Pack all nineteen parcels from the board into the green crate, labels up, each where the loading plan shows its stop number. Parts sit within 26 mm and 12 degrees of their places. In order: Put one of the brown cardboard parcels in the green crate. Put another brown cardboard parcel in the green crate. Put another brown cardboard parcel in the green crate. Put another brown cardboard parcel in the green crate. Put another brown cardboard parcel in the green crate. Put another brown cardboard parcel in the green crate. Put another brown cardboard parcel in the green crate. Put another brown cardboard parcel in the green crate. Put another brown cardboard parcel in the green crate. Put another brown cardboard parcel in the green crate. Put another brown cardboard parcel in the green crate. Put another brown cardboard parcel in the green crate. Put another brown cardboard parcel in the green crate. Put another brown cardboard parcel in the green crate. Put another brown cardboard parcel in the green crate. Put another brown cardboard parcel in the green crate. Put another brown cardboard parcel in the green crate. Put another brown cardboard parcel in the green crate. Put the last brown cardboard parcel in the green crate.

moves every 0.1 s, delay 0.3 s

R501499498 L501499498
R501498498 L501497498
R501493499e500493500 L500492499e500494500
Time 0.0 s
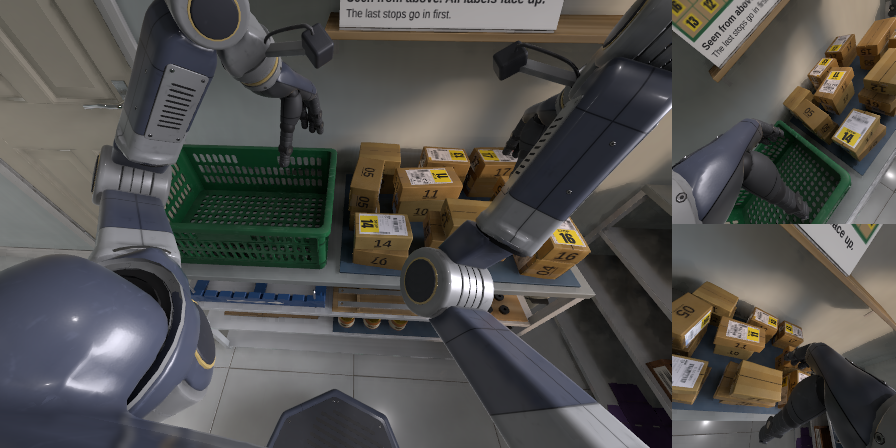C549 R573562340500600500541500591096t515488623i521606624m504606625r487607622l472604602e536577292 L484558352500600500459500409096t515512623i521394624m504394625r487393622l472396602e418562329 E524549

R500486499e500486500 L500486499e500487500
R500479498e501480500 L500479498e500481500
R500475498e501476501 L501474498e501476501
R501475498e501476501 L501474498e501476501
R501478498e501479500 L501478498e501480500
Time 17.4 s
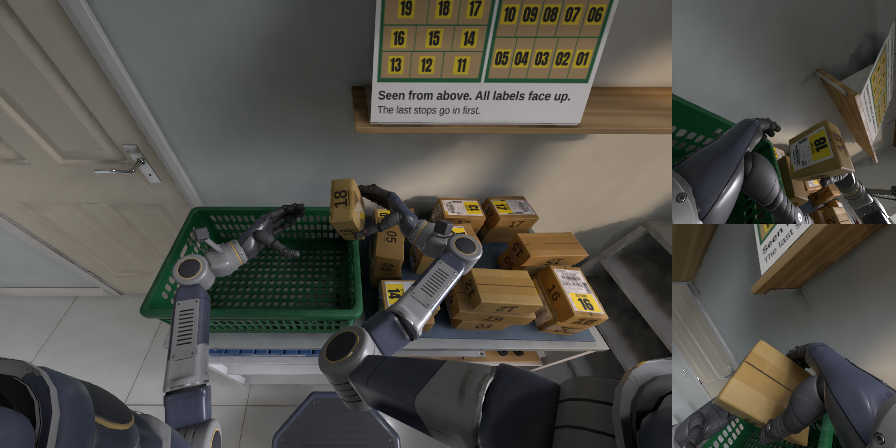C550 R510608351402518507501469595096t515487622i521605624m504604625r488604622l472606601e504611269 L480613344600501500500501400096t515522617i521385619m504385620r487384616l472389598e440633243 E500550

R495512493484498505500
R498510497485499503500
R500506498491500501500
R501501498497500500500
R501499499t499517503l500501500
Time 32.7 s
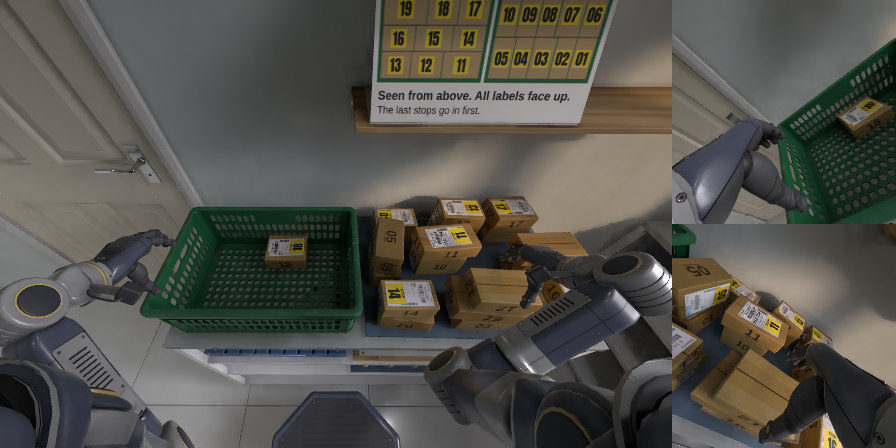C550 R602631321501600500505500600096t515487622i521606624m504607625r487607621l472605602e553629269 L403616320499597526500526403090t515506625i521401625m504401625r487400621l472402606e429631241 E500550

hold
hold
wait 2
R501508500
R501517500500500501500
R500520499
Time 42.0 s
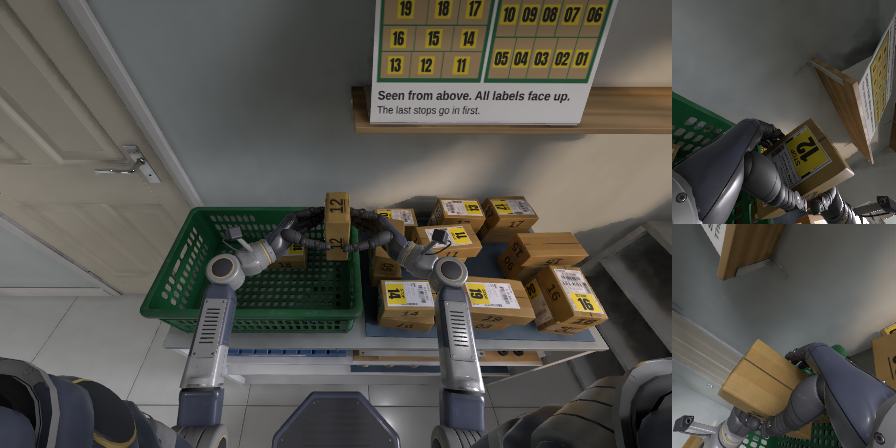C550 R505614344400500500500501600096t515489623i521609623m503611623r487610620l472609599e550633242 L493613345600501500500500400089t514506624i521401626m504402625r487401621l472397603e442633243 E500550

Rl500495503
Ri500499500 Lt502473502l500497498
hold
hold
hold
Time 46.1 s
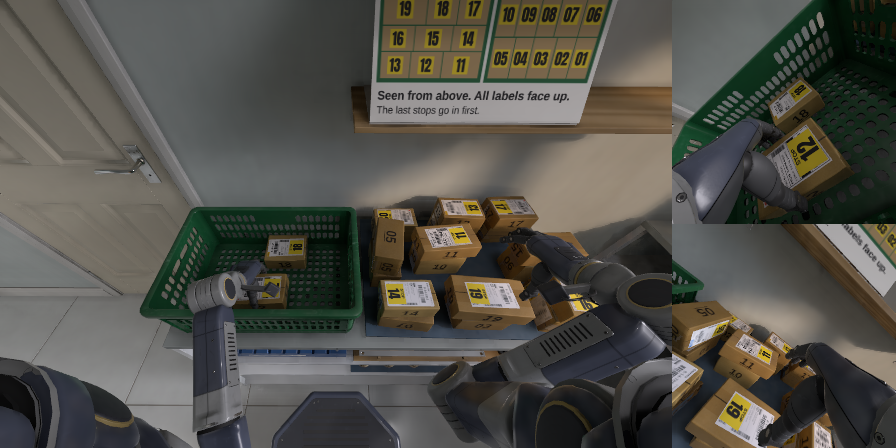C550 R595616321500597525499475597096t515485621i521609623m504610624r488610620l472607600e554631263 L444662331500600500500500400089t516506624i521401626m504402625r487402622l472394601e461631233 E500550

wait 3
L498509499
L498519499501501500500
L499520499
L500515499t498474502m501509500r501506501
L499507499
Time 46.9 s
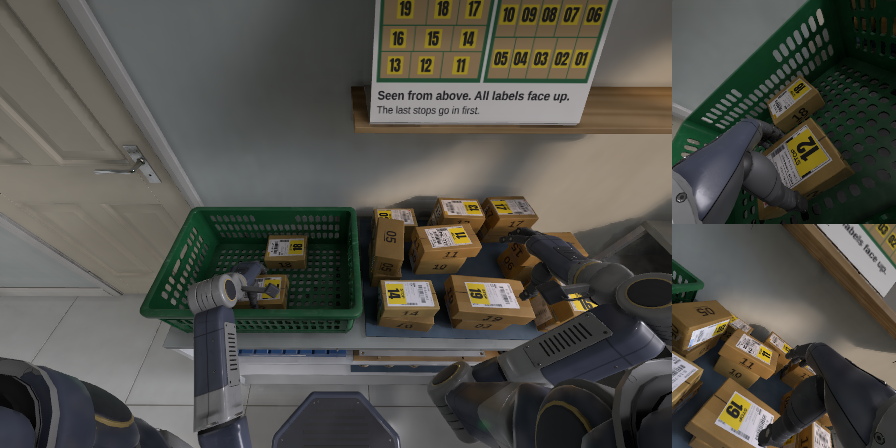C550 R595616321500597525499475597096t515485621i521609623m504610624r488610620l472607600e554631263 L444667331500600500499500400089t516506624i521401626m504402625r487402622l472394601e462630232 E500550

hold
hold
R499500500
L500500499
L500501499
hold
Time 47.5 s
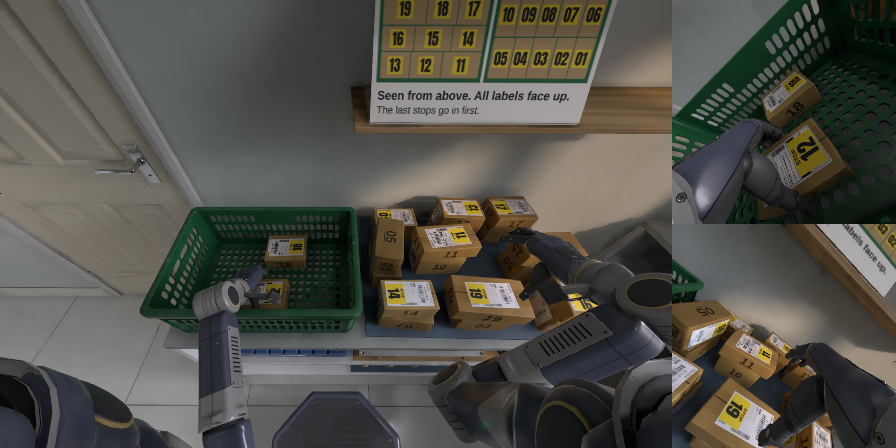C550 R595616321500597525499475597096t515485621i521609623m504610624r488610620l472607600e554631263 L444671331500600501499501400089t515506624i521402626m504402625r487402622l472394601e463630231 E500550

hold
Lt499487502i500506501m500504500r500503500
Lt501500500i500501500m500501500r500501500
Lt500501500i500499500m500499500r500498500l500498499
Lt500502500i500498500m500497500r500497500l500497498
Lt500502500i500497500m500496500r500497500l500496497
Lt500503499i500496499m500494500r500494500l500496497
Li500496498l500499499
L499500499i500495498l500502502
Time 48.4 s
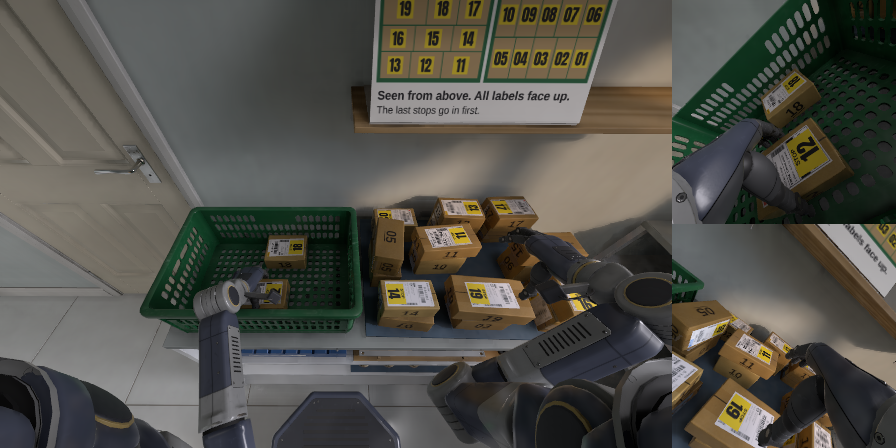C550 R595616321500597525499475597096t515485621i521609623m504610624r488610620l472607600e554631263 L444671331500600500499500400096t515510624i521398625m504399625r487400622l472392599e463630231 E500550

Li500498499r500499500l500505504
Ll500503502
Ll500505503
hold
Li500497499
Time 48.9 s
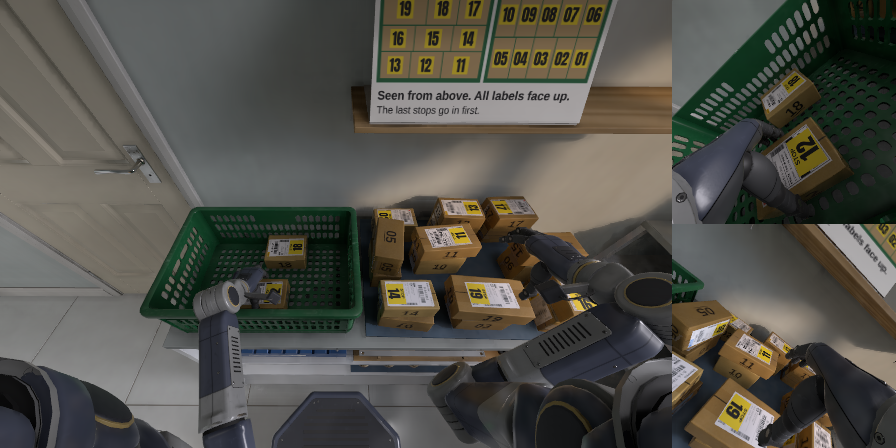C550 R595616321500597525499475597096t515485621i521609623m504610624r488610620l472607600e554631263 L444671331500600501499501400096t515512623i521396625m504394625r487394622l471392600e463630231 E500550

Li500496499
hold
Li500499499
Li500501500
hold
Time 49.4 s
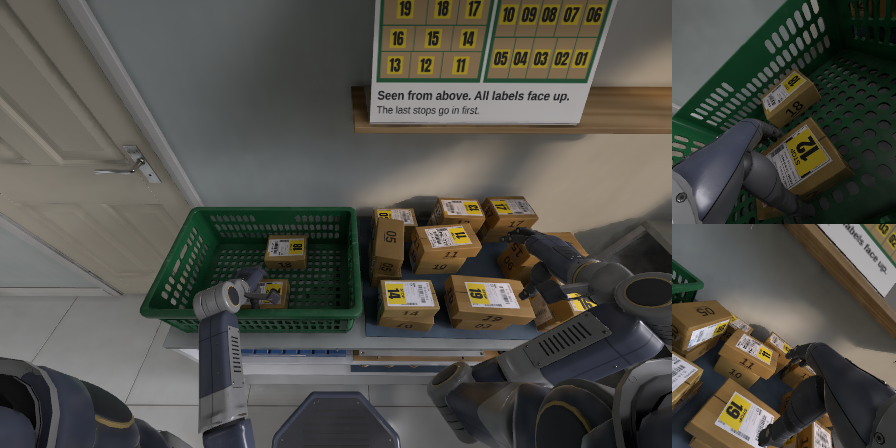C550 R595616321500597525499475597096t515485621i521609623m504610624r488610620l472607600e554631263 L444671331500600500499500400096t515512623i521394624m504394625r487394622l472399604e464630231 E500550

hold
hold
L500499500497500500500
L501497501493500500500
L502496502490500500500
L502495503488500500500
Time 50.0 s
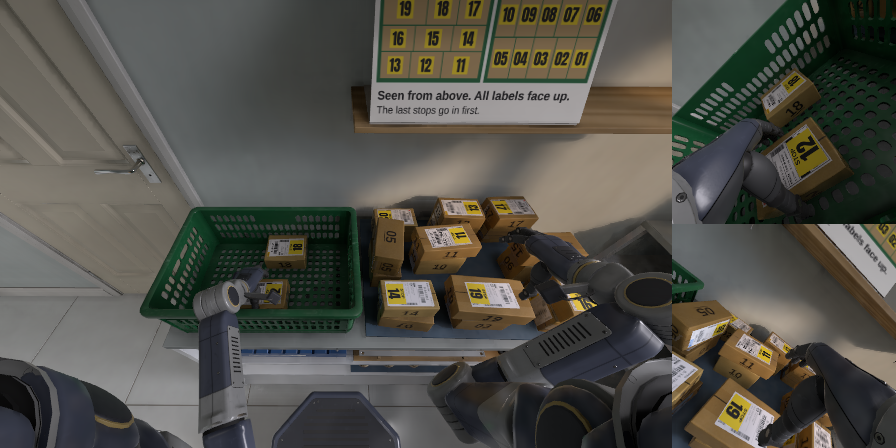C550 R595616321500597525499475597096t515485621i521609623m504610624r488610620l472607600e554631263 L444671331500600499499499400096t515512623i521395624m504394625r487394622l472399604e462630232 E500550

L502495503488499500500
L502496502489499500500
L501497501492499500500t500490501i500505501m500509500r500508500l500505503
L500498501496500500500i500509501m500512500r500512500
Lt500491501i500509501m500512500r500512500
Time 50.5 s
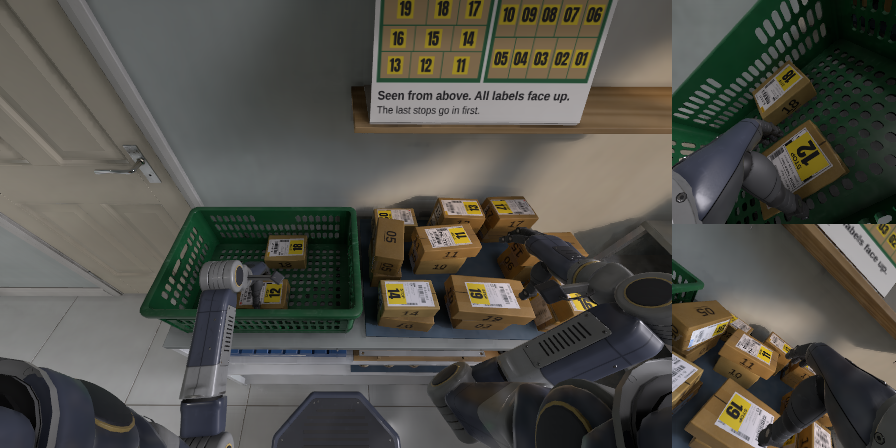C550 R595616321500597525499475597096t515485621i521609623m504610624r488610620l472607600e554631263 L445669332499598478500478402096t515512623i521395624m504394625r487394622l472399604e441633242 E500550

L500499500t500494500i500507500m500501500r500505500l500502501
L500499496t500495501i500501501m500499500r500503500l500502501
L500500490t500499500i500501500m500501500r500499500l500501500
L500501485m500502500l500499500
L500501484
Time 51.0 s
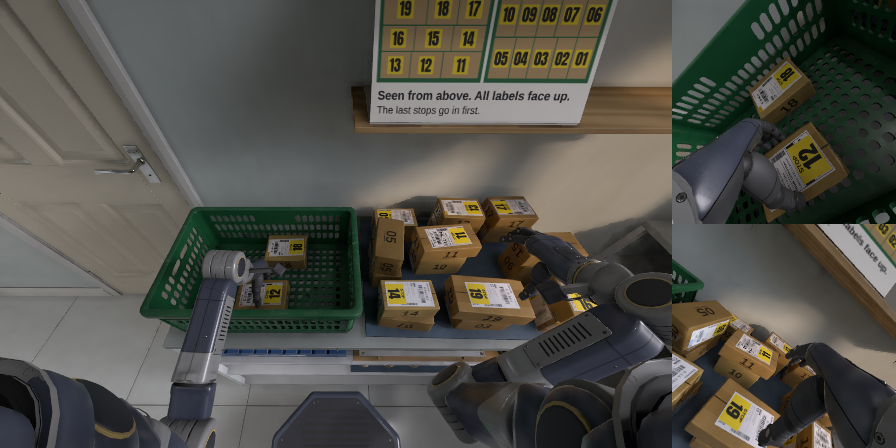C550 R595616321500597525499475597096t515485621i521609623m504610624r488610620l472607600e554631263 L445668332499597475500475403080t515499624i521405625m504404625r487407622l472405607e437633245 E500550

L500501483l500498499
L500501483
L499501487
Li500501500
hold
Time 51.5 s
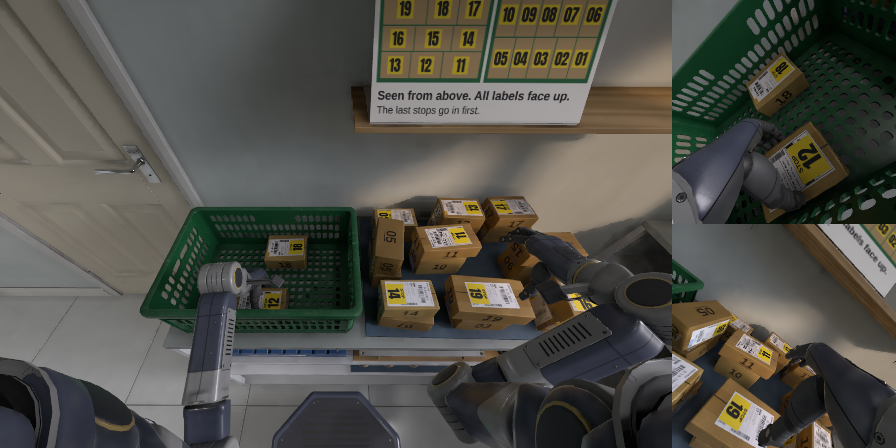C550 R595616321500597525499475597096t515485621i521609623m504610624r488610620l472607600e554631263 L445669324500597475500475403080t515500624i521406625m504405625r487406622l472405607e451633237 E500550

hold
R496505510499500500500t500502501i500499501m500499500r500498502l500498502 L500489504499500499500
R493511523496499500500t500509503i500495502m500497501 L500476509i500501501
R489517535494498500500t500503501i500498500m500499500 L498461507
R486520544493497500500t500509502i500494502m500496501 L494452502502500500500e460498521
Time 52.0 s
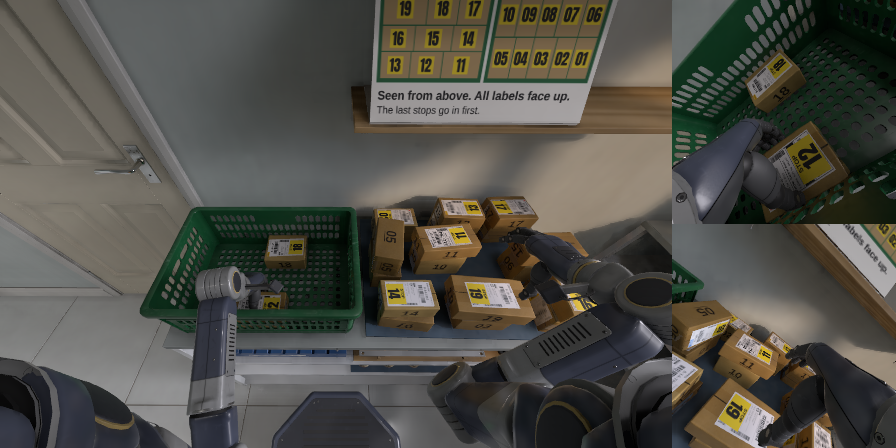C550 R594617323500597524499476597096t515485621i521609623m504610624r488609620l472607600e553631263 L445668323500597474500474403079t515500624i521406625m504406625r487406622l472405607e450633238 E500550

R485523547493497499500t500497500i500501500m500499501 L483450498506500500500e472498513
R486523548493498499500t500501500i500499500m500499500 L471453494509499499500i500499499e487498504
R486522547493498499500t500497500i501500500m500499501r500498500l500499501 L463458492512500499500
R486522546493497499500t500497499i500501499m500501500r500499500l501500500 L458463492514500500500
R488519539494498499500m500501500l501500500 L455466492515500500500
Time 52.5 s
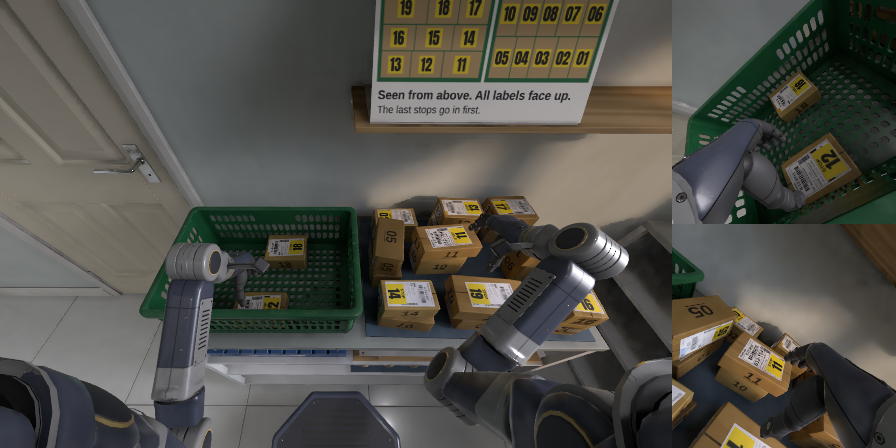C550 R587629346499599510494490599096t515490623i521605624m504607625r488608622l472605602e553628271 L438644324500598482500482402079t515500624i521407626m504406625r487406622l472405607e435632245 E500550

R491513529496499500500i500502500r500501500l500501499 L454467492515500500500
R495507515t500499500 L454468491515499500500
R499502504500500500500 L456469491515499500500
L463473492513500501500
L473480494509500500500
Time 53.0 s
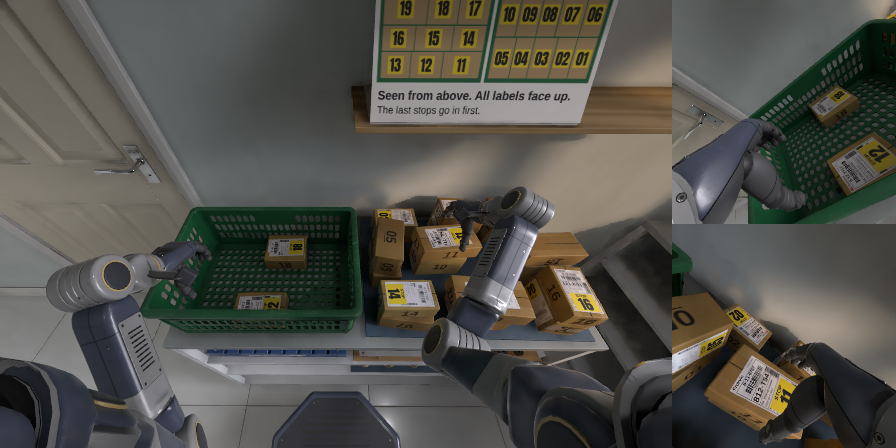C550 R582638364499600500491500600096t515487623i521607624m504607625r488607622l473603603e553624281 L414625321501600510500510400079t515500624i521406625m504406625r487406622l472405607e434632243 E500550

L486490497505500500500
L495497499
hold
hold
R500499498
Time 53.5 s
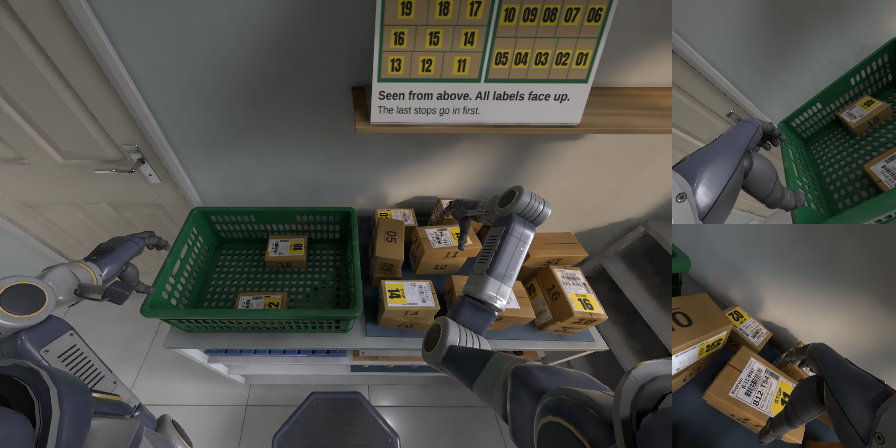C550 R582638364499600500491500600096t515487623i521607624m504607625r488607622l473602604e553624281 L402616320500597524500524403079t515500624i521406625m504406625r487406622l472405607e429631243 E500550

hold
R500504499
R501512499500499499500
R501518498
R501519498
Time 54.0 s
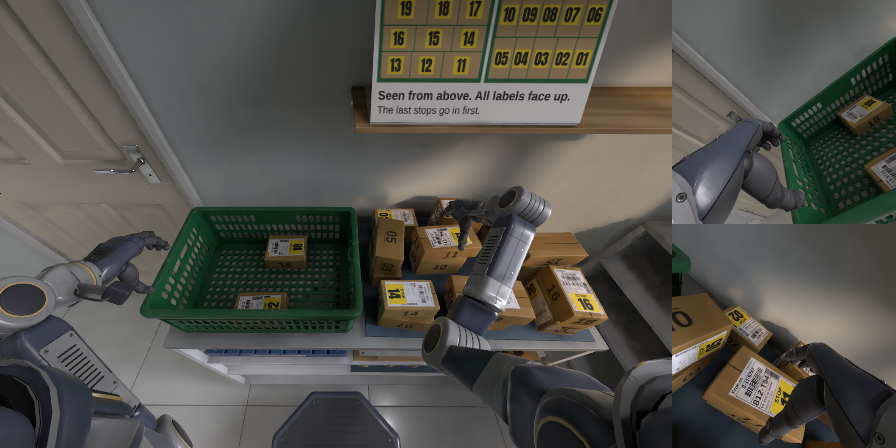C550 R582638364499600500491500600096t515487623i521607624m504607625r488607622l473602604e553624280 L402616320500597524500524403079t515500624i521406625m504406625r487406622l472405607e429631243 E500550

R501514499
hold
R500500499
Rt500504501i500496501m500496500r500495500l499495502
R500500499t500505502m500495501
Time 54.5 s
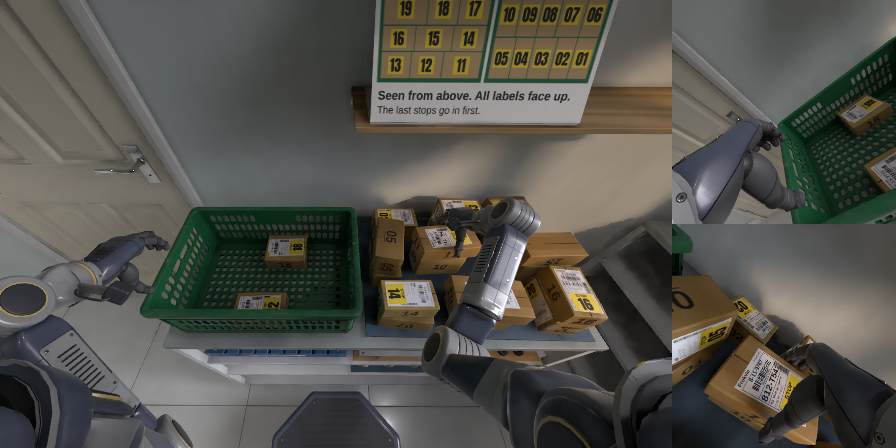C550 R582646364500600500490500600096t515487623i521607624m504607625r488607622l473602604e553626277 L402616320500597524500524403079t515500624i521406625m504406625r487406622l472405607e429631243 E500550

Ri500497501r500495500l500495503
Rt500507501i500494501m500494501r500495500l500495502
Rt500501500i500493501m500496500r500495500l500495502
Rt500499500i500499501m500496500r500495500l500497501
R500499499t500507502i500499501m500501500r500499500l500505498
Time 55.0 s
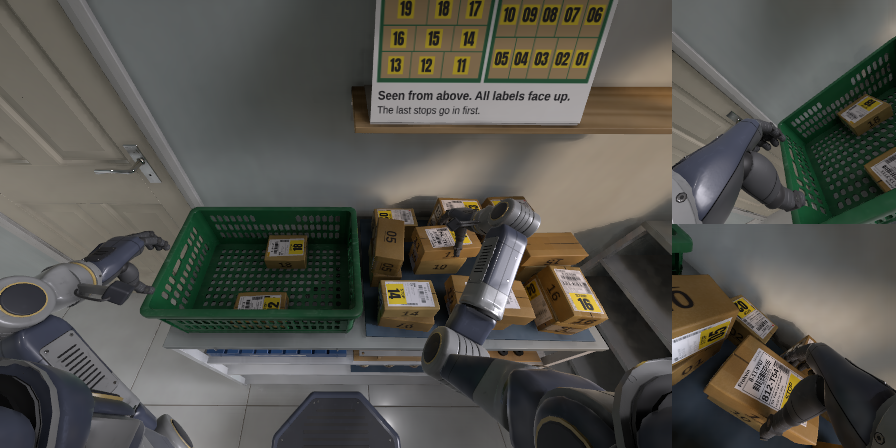C550 R582646364500600500490500600095t515492624i521602625m504602626r488601622l473594608e553626277 L402616320500597524500524403079t515500624i521406625m504406625r487406622l472405607e429631243 E500550

Rt500520503i500494501m500499500r500499500
Rt500530503i500487502m500496500r500498500
Rt500530502i499485502m500493500r500496501
Ri499484502m500492500r500494501
hold
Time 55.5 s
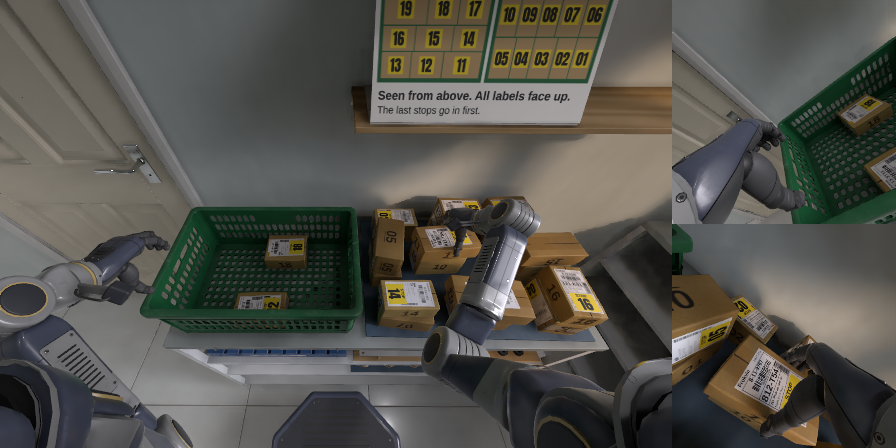C550 R582646363500600500490500600090t515495625i521601625m504601625r488600621l473596607e553626277 L402616320500597524500524403079t515500624i521406625m504406625r487406622l472405607e429631243 E500550

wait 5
R501498499
hold
hold
R500499499
R500497499
R500487499t499527502i500485503
R500474499
R499460499
R496451497e500487522
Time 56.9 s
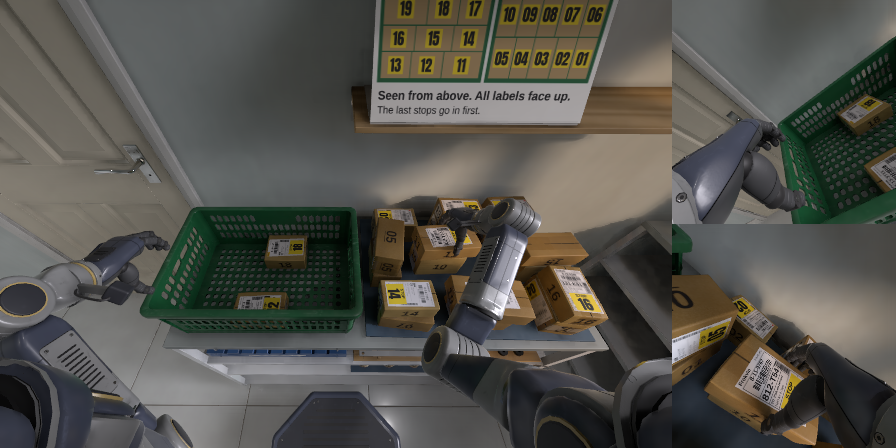C550 R582644363500600500490500600090t515495625i521600625m504600625r487600621l472596607e553625278 L402616320500597524500524403079t515500624i521406625m504406625r487406622l472405607e429631243 E500550

R484451493500501500500e495489518 Le497499497
R470459489e491494510
R459473485500501500500
R452485483
R449494482499501500500
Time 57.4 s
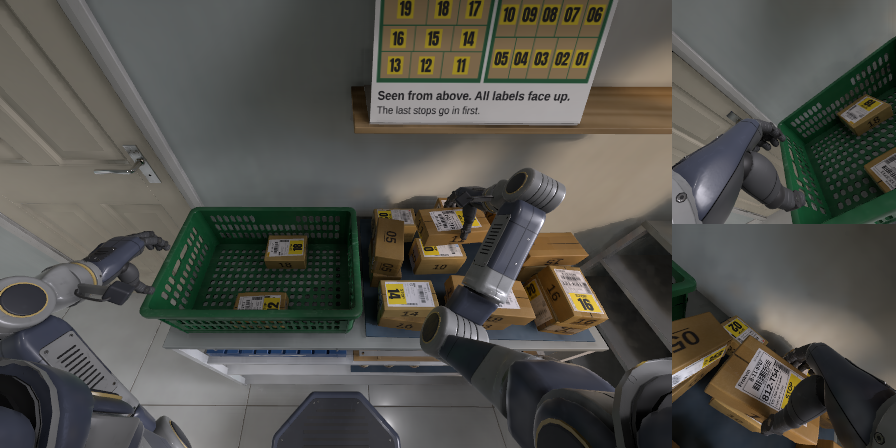C550 R576622361500600501491500600090t515495625i521600626m504600625r487600621l472596607e551621285 L402616320500597524500524403079t515500624i521406625m504406625r487406622l472405607e428631242 E500550

R449497482
R449498482500501501500
R449498482500502501500
R449498481
R449497481500501500500t499526502i500485502
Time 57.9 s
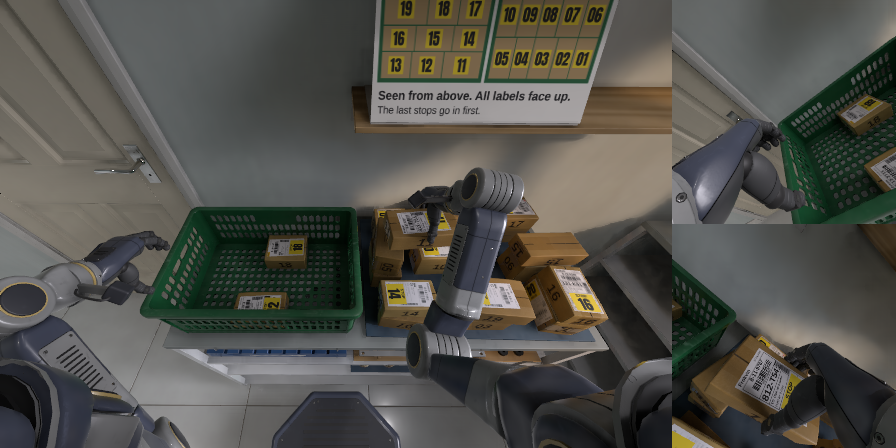C550 R549618352501600501493499600090t515495625i521600626m504600625r487600621l472596607e543625277 L402616320500597524500524403079t515500624i521406625m504406625r487406622l472405607e428631242 E500550

R450498482500501500500
R450498482 L501499499
R449497482499501500500
R449497482
R450499482500501501500
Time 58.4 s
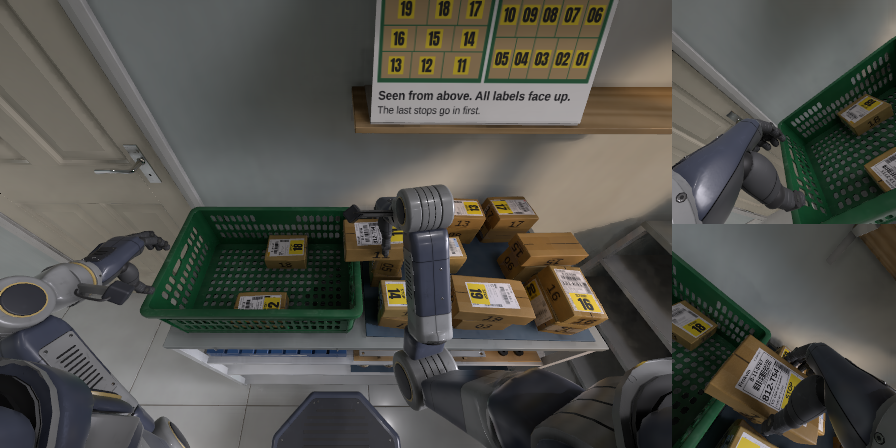C550 R521617342501600501496499600090t515495625i521600625m504600625r488600621l472596607e537627271 L402616320500597524500524403079t515500624i521406625m504406625r487406622l472405607e428631242 E500550

R451503482500501501500
R455514484500501501500
R461526486500501500500
R474539489
R486547494
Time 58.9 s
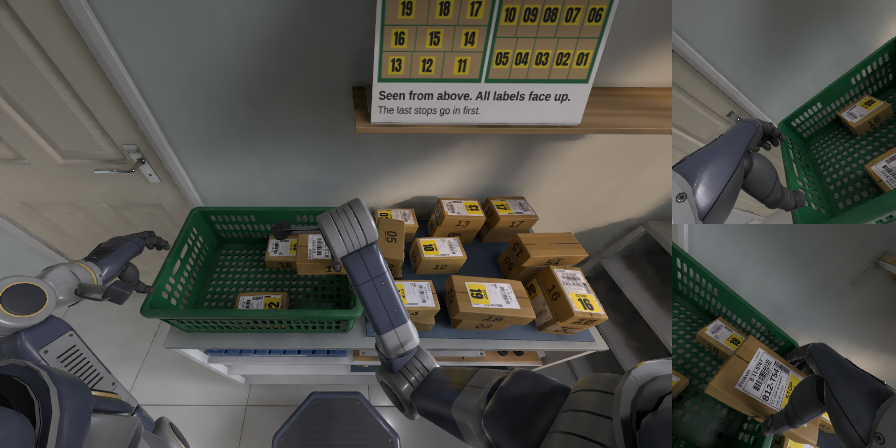C550 R493620333500600500498500600090t515495625i521600625m504600625r488600621l472596607e531626269 L402616320500597524500524403079t515500624i521406625m504406625r487406622l472405607e429631242 E500550

R496551497500500501500
R500550499
R501542499
R501531499
R502516499
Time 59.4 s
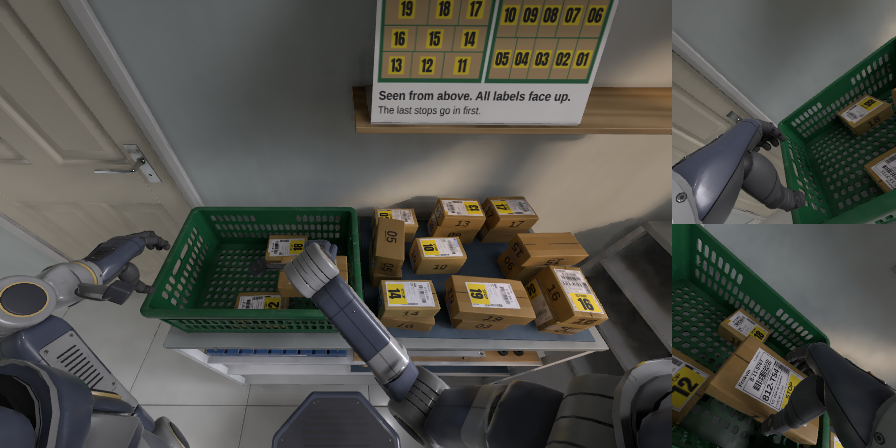C550 R485645331501600500499500600090t515495625i521600625m504600625r488600621l473596607e538630259 L402616320500597524500524403079t515500624i521406625m504406625r487406622l472405607e428631242 E500550

R502504499
hold
hold
hold
hold
hold
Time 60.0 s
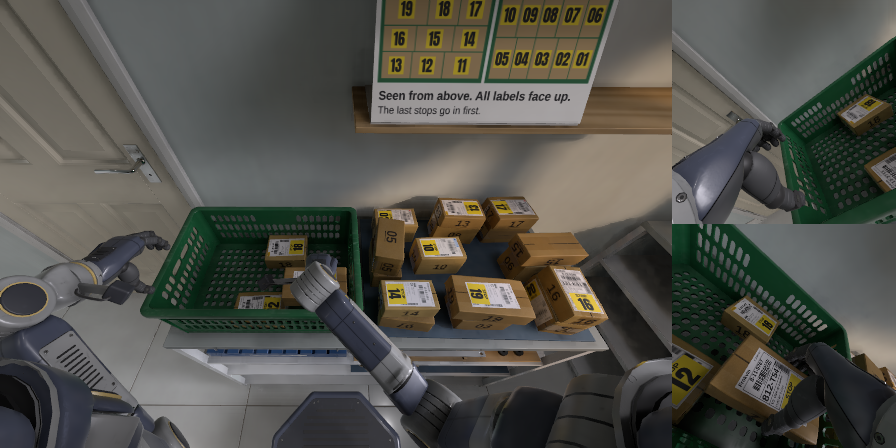C550 R485654330500600500499500600090t515495625i521600625m504600625r488600621l472596607e541632256 L402616320500597524500524403079t515500624i521406625m504406625r487406622l472405607e428631242 E500550

hold
R505506499500501500500
R508513499
R507520499500501500500
R503524499
R501526499
R501525499
R501519499
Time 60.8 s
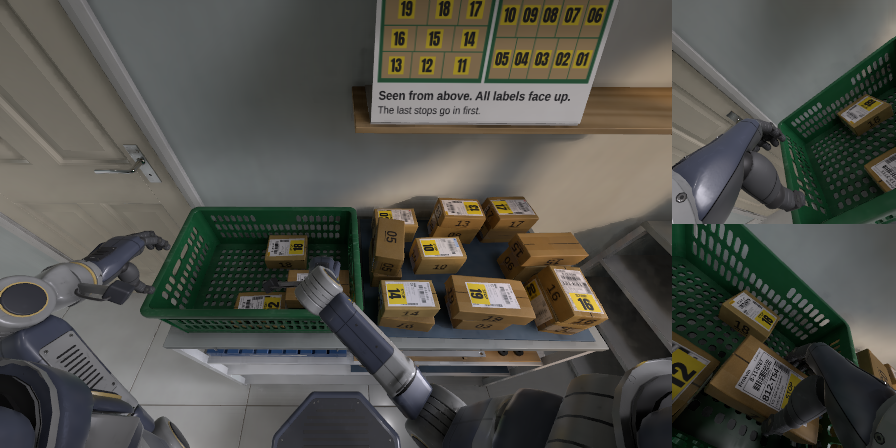C550 R487661330501600500500500600090t515495625i521600625m504600625r488600621l472596607e544632253 L402616320500597524500524403079t515500624i521406625m504406625r487406622l472405607e428631242 E500550

R501511499
R501504499
hold
hold
R501500499t500513502i500493502m500496501r500497501
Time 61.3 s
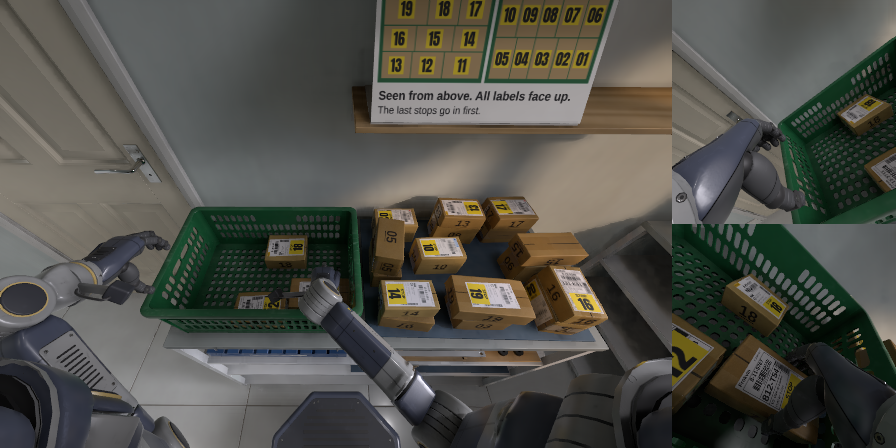C550 R487671331501600500500500600090t515495625i521600625m504600625r488600621l472596607e545633251 L402616320500597524500524403079t515500624i521406625m504406625r487406622l472405607e428631242 E500550

Rt500499500i500499500m500499500r500499500
Rt500499500i500501500m500502500r500502500l500501499
Rt500498500i500502500m500503500r500503500l500503499
Rt500499500i500504500m500504500r500504500l500504498
Rt500498499i500503499m500504500r500504500l499505498
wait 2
Ri500502499
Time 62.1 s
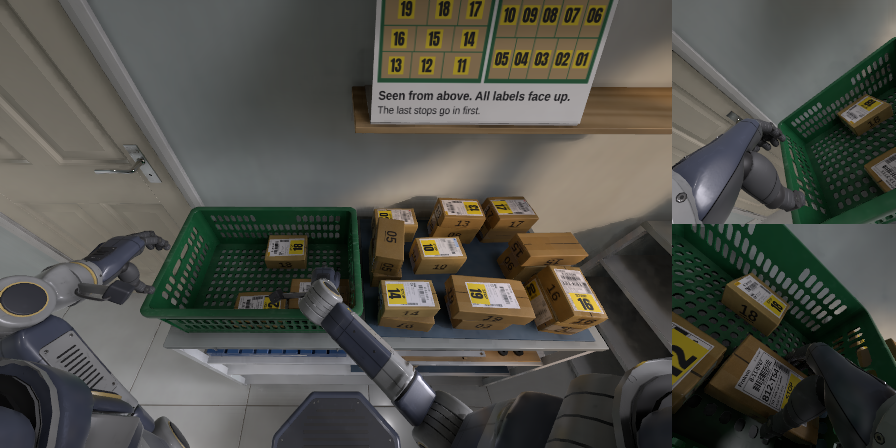C550 R487671331500600500500500600096t515490624i521604625m504604626r487603621l473598606e545633252 L402616320500597524500524403079t515500624i521406625m504406625r487406622l472405607e428631242 E500550

hold
Rt500501501i500503499
hold
Ri500503499
Ri500501500
R500498500498500500500i500499500
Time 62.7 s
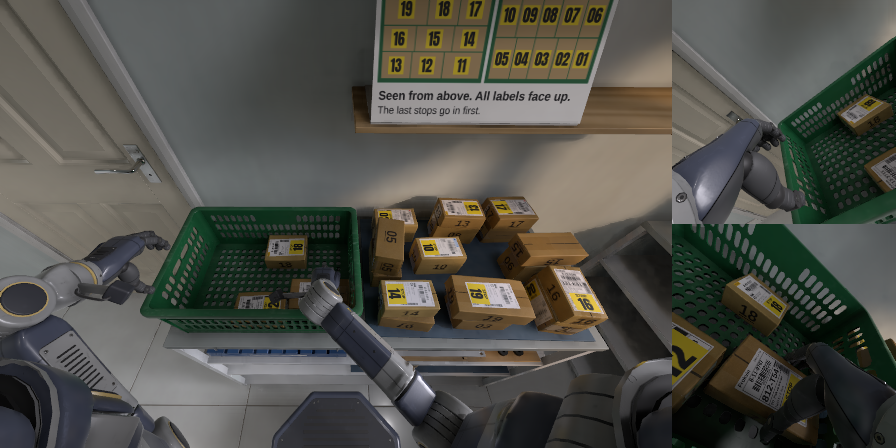C550 R487671331500600500500500600096t515490623i521605624m504605625r487605621l472600605e545633252 L402616320500597524500524403079t515500624i521406625m504406625r487406622l472405607e428631242 E500550

R499497501494500500500t500499500r500502500l500504498
R499495503490500500500r500501500
R499494504488500501500t500499500
R499494504487500501500
R499495503488501500500
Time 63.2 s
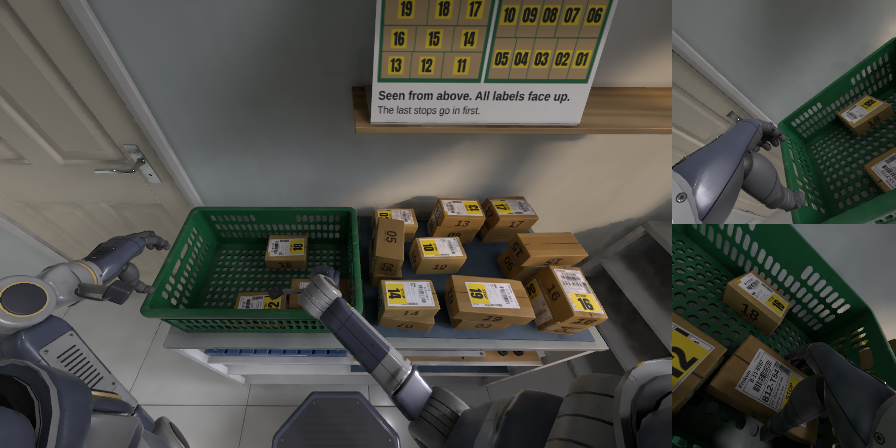C550 R487671331501600491500509600096t515489623i521605624m504605625r487607621l472603603e543632255 L402616320500597524500524403079t515500624i521406625m504406625r487406622l472405607e428631242 E500550

R499496502492501500500t500509501i500495501m500492500r500491500l500494503
R500498501t500508501i500491501m500489500r500488500l500491505
R501499501t500507501i500492501m500489500r500488500l500493503
Rt500504500i500494500m500495500r500495500l500498501
R501499496t500503501i500499501m500501500r500498500l501498501
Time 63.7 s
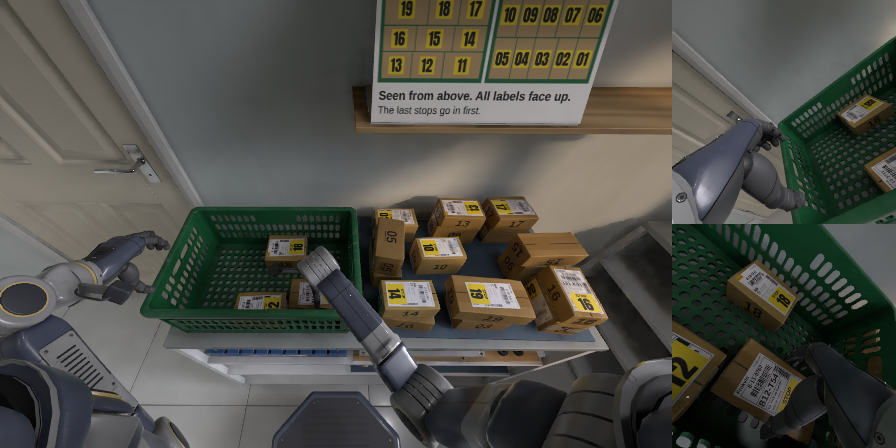C550 R486669332500597474501526597088t515496624i521600625m504599625r487598621l472599605e537630262 L402616320500597524500524403079t515500624i521406625m504406625r487406622l472405607e429631242 E500550

R501500490t500507501i500498501m500501500
R501501484t500510501i500496501r500501500l500499500
R501501482t500509501i500495501m500498500r500498500l500498501
R500501482t501506500i500495500m500497500
R500501484t500504500i500496500m500497500l500499500
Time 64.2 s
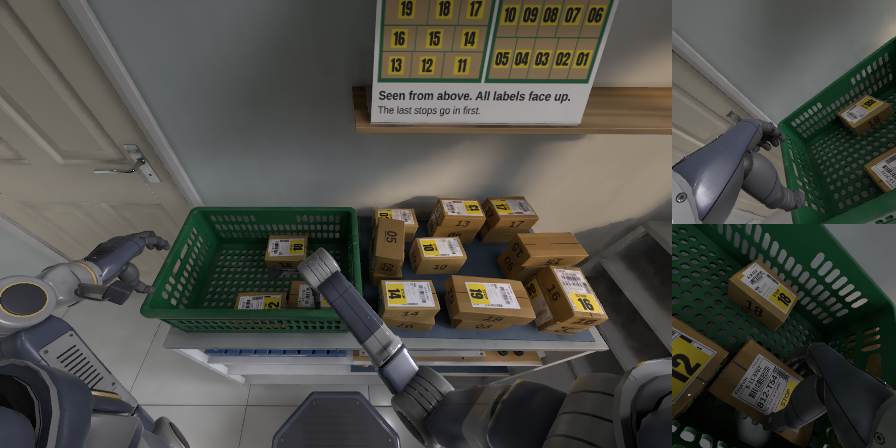C550 R486669329500597475501525597076t515504626i521595626m504596625r487594621l473594607e539630259 L402616320500597524500524403079t515500624i521406625m504406625r487406622l472405607e428631242 E500550

R501500488r500498500
R501500493t500489499i500504499m500501500r500503500l500503499
R501500497r500503500
Rr500503500l500503499
Rt500497499i500501500r500501500
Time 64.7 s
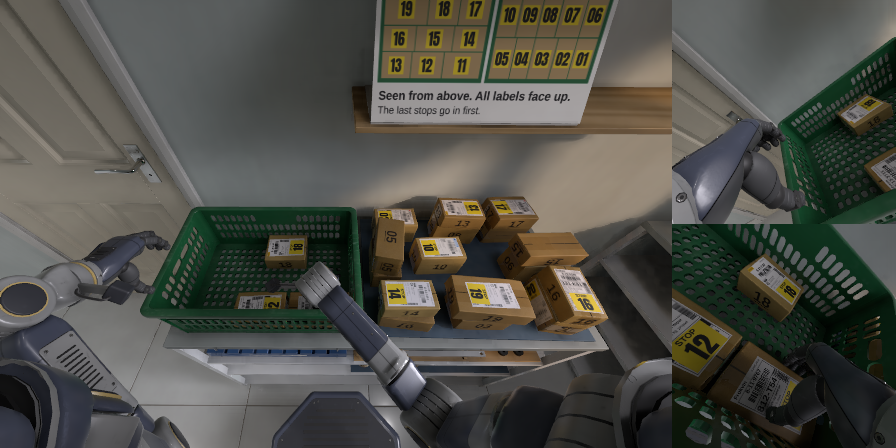C550 R486669322500597475501525597069t515509626i521593626m504593625r487592621l473593608e541632256 L402616320500597524500524403079t515500624i521406625m504406625r487406622l472405607e428631242 E500550

R501494502499499500500i500499500
R500484506
R500471507502499500500
R500458504508500500500
R501449500512500500500e494499500
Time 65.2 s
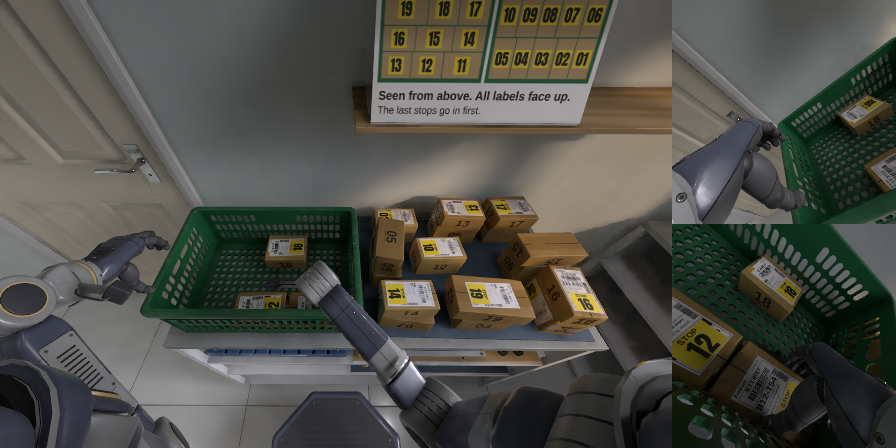C550 R486666323500597474500526597079t515500624i521594625m504595625r487595621l472595607e540631258 L402616320500597524500524403079t515500624i521406625m504406625r487406622l472405607e428631242 E500550

R501446498513500500500
R505447500513500500500
R511449504513500500500
R522458510511500500500
R533471517508500500500
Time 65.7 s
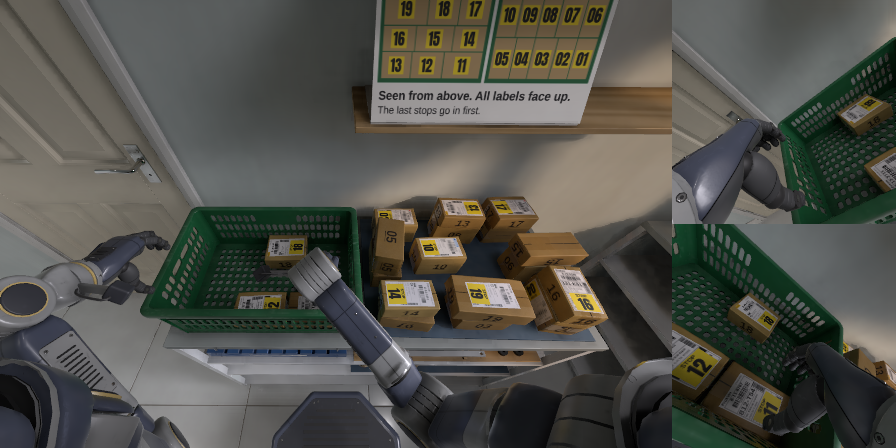C550 R487640326500600494500506600079t515500624i521594625m504595625r487595621l472595607e537630259 L402616320500597524500524403079t515500624i521406625m504406625r487406622l472405607e428631242 E500550

R542485523504501500500t500492500i500508500m500508500r500508500l500506497
R545497526t500487499i500512499m500512500r500510500l499510495
R546504526l500507496
R547506526i500504499r500506500l500505497
R547505526500501500500r500503500l500502499
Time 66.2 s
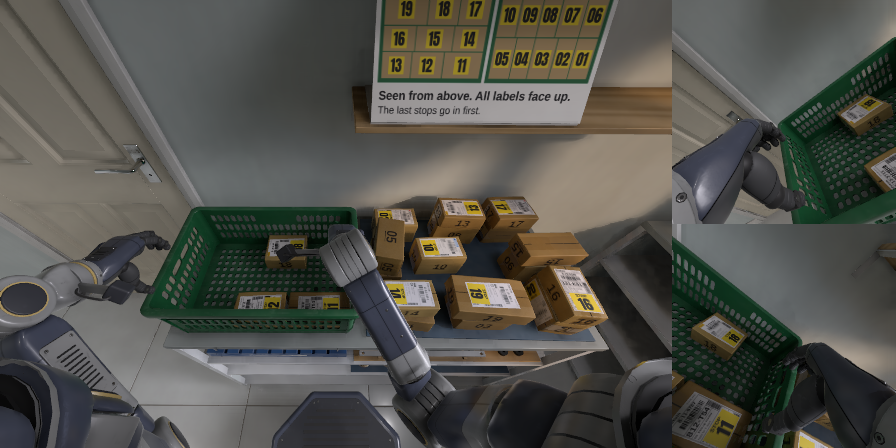C550 R504627336500600506501494600095t515492624i521602625m504602626r487602622l472600605e539630261 L402616320500597524500524403079t515500624i521406625m504406625r487406622l472405607e428631242 E500550

R546505526499501500500
R546506527
R546506527
R546505526500501500500
R546505526499501500500
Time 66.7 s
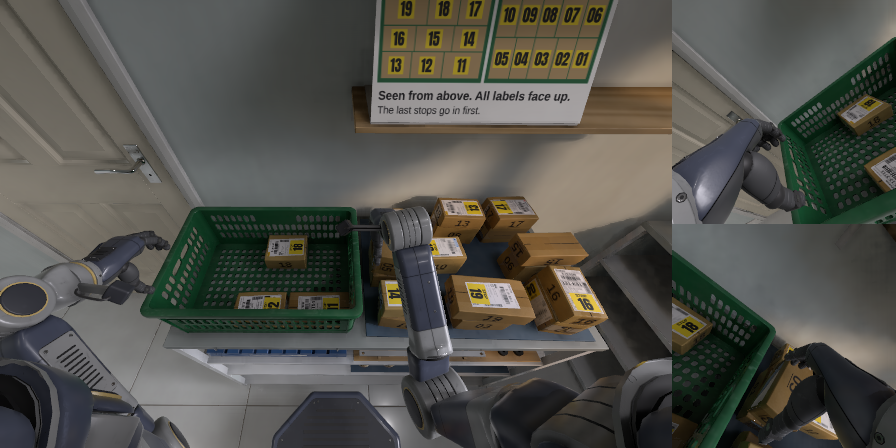C550 R529630351500600505501495600096t515487623i521606624m504606626r487607622l472605602e542630265 L402616320500597524500524403079t515500624i521406625m504406625r487406622l472405607e428631242 E500550

R546506527
R546506526
R546505526500501500500
R546505526
R546505526499501500500
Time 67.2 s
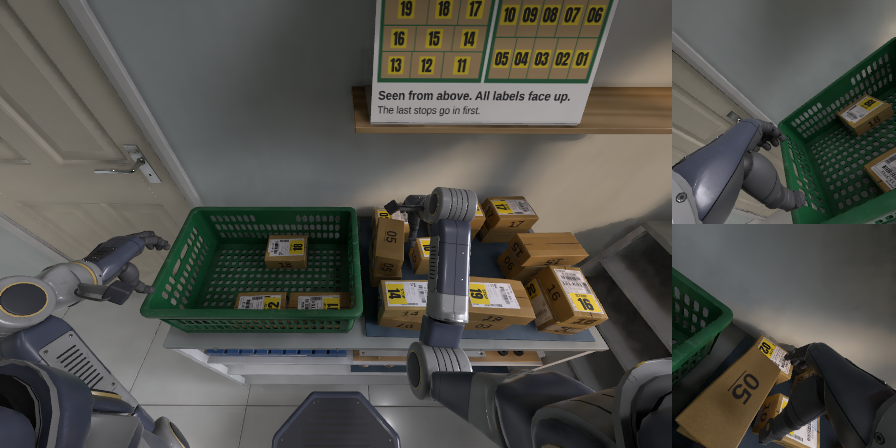C550 R556634368500600503502497600096t515487623i521606624m504606626r487607622l472605602e545626275 L402616320500597524500524403079t515500624i521406625m504406625r487406622l472405607e428631242 E500550

R546505526
R546505527
R546506527500501499500
R545506526
R544505526500501500500
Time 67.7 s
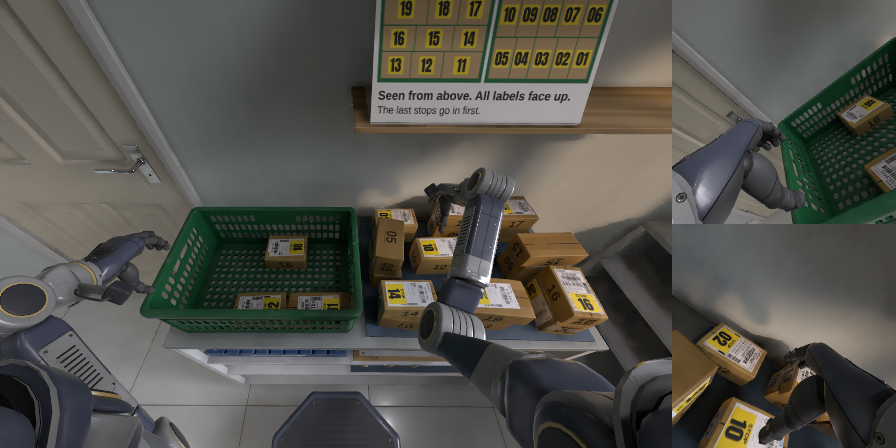C550 R579637381499600501503499600096t515487623i521606624m504606625r487607622l472605602e553618290 L402616320500597524500524403079t515500624i521406625m504406625r487406622l472405607e428631242 E500550

R540504523500501500500
R532503518
R520502511500500499500
R507500504
R500499500
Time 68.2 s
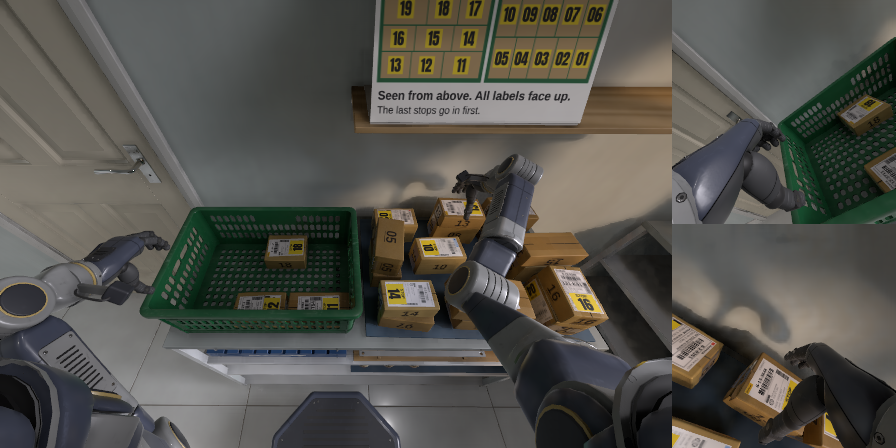C550 R601640394499600500504501600096t515487623i521606624m504606625r487607622l472605602e566603302 L402616320500597524500524403079t515500624i521406625m504406625r487406622l472405607e428631242 E500550

hold
hold
hold
hold
R499500499
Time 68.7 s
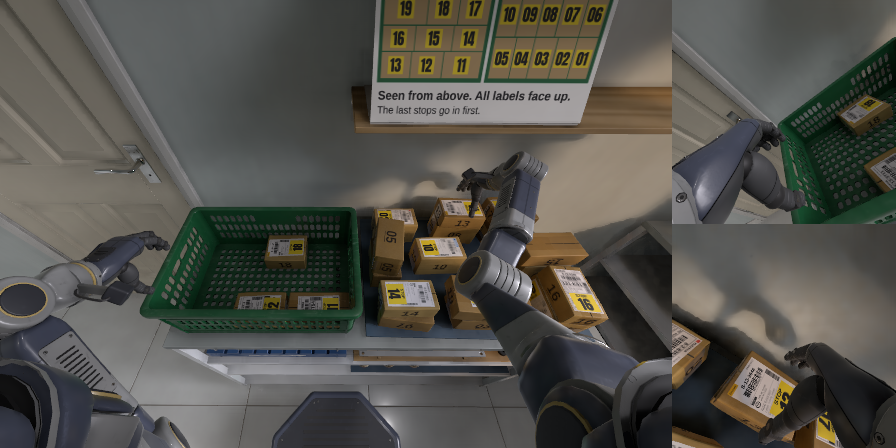C550 R603640396500600499504501600096t515487623i521606624m504606625r487607622l472605602e568602303 L402616320500597524500524403079t515500624i521406625m504406625r487406622l472405607e428631242 E500550

hold
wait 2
R497506497
R495514496501501500500
R496518497
R498515498
